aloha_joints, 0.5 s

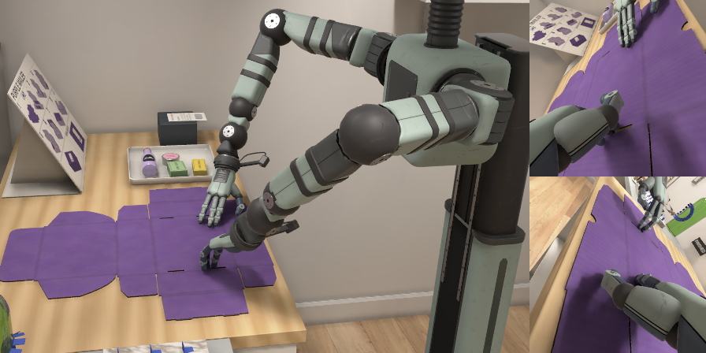R joints 105 43 21 101 -8 -8 -97, 457 -211 786, 1 3 -100, 48 88 3, 48, tips 56 66 71, 22 121 81, 11 133 80, -15 122 81. L joints 99 33 41 101 6 6 -82, 496 88 811, 3 -4 -100, -57 82 -5, 2, tips 45 -74 61, 18 -85 105, 4 -92 105, -10 -85 102. Torso joints 742. Base. Camera 701 1271 1530, -21 -90 -39, -98 21 3
[1.730, 0.568, 0.720, 1.756, 0.107, 0.103, -1.434, 0.02, 0.045, -0.074, 0.061, 0.018, -0.085, 0.105, 0.004, -0.092, 0.105, -0.010, -0.085, 0.102, 1.841, 0.754, 0.361, 1.765, -0.133, -0.133, -1.687, 0.60, 0.056, 0.066, 0.071, 0.022, 0.121, 0.081, 0.011, 0.133, 0.080, -0.015, 0.122, 0.081, 0.742, 0.000, 0.000, 0.000]

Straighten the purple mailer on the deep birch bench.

[1.758, 0.709, 0.656, 1.966, 0.104, 0.205, -1.523, 0.01, 0.045, -0.075, 0.061, 0.018, -0.079, 0.107, 0.005, -0.080, 0.106, -0.011, -0.085, 0.102, 1.868, 0.776, 0.319, 1.986, -0.136, 0.049, -1.740, 0.57, 0.056, 0.066, 0.071, 0.023, 0.118, 0.083, 0.003, 0.129, 0.086, -0.013, 0.119, 0.086, 0.742, 0.000, 0.000, 0.000]
